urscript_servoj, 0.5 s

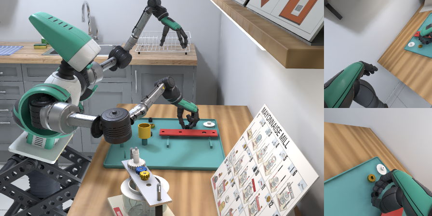R joints 107 27 -80 96 62 -75 50, 604 17 25, 0 1 -100, 94 35 1, 13, tips 15 32 124, 24 61 125, 7 60 125, -10 40 66, -21 39 60. L joints 117 58 -40 77 82 -111 -3, 529 395 293, 0 1 -100, -94 34 1, 96, tips 15 12 123, 21 -106 124, 4 -106 125, -13 -107 122, -28 -104 102. Torso joints 121. Base. Camera 575 -1439 640, -5 94 -35, 100 5 0
servoj([1.8621, 0.4682, -1.3976, 1.6751, 1.0905, -1.3024, 0.8806]) # right
rq_move(220) # right
set_thumb([0.015, 0.032, 0.124]) # right
set_index([0.024, 0.061, 0.125]) # right
set_middle([0.007, 0.060, 0.125]) # right
set_ring([-0.010, 0.040, 0.066]) # right
set_little([-0.021, 0.039, 0.060]) # right
servoj([2.0482, 1.0201, -0.6972, 1.3406, 1.4268, -1.9460, -0.0582]) # left
rq_move(0) # left
set_thumb([0.015, 0.012, 0.123]) # left
set_index([0.021, -0.106, 0.124]) # left
set_middle([0.004, -0.106, 0.125]) # left
set_ring([-0.013, -0.107, 0.122]) # left
set_little([-0.028, -0.104, 0.102]) # left
set_torso([0.121])
set_base([0.000, 0.000, 0.0000])

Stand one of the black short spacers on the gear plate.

rq_move(255) # right
set_thumb([0.016, 0.043, 0.121]) # right
set_index([0.023, 0.054, 0.124]) # right
set_middle([0.006, 0.055, 0.123]) # right
set_ring([-0.010, 0.040, 0.063]) # right
set_little([-0.021, 0.039, 0.057]) # right
